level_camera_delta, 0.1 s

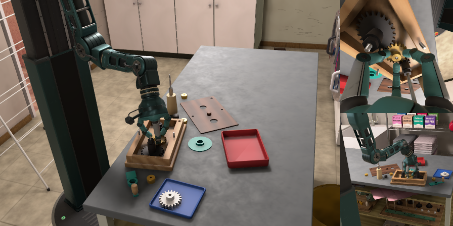R -96 699 1002, 2 99 10, -18 -10 98, 34, tips 0 -25 153, 22 13 153, -22 13 152. Base. Camera 747, -4 52 85, 100 7 0

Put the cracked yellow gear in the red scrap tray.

R500500500500500500487t500509500i492496500m507495500 B500500500
